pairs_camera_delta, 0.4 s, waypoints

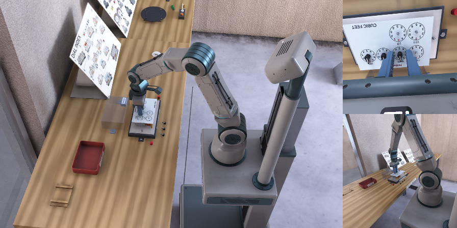R -139 -17 1884, 0 66 75, -10 75 -66, 23. Base. Camera 1489, 2 -66 -75

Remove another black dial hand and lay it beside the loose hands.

position x=+0 y=+1 z=+1 rotation rx=+0.0 ry=-0.1 rz=+0.1 grip=-23 | base forward=+0 left=+0 turn_left=+0.0
